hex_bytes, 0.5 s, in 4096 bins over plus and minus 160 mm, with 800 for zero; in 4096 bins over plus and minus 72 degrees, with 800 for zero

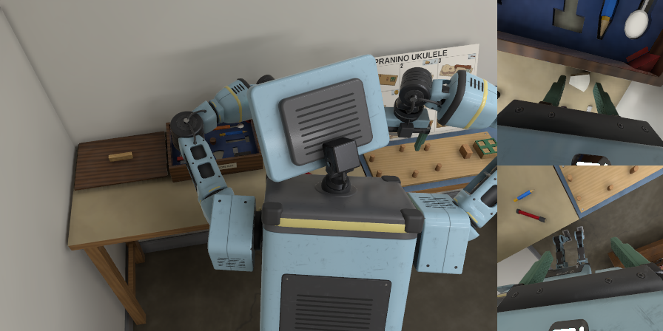R 373 911 781, 0 100 0, 100 0 -8, 110. L 39 1154 1057, 0 100 0, -17 0 99, 52. Base. Camera 1183, -2 79 62, 100 3 0

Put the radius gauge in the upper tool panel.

80080080080080080000080080086C800800800B51800800800
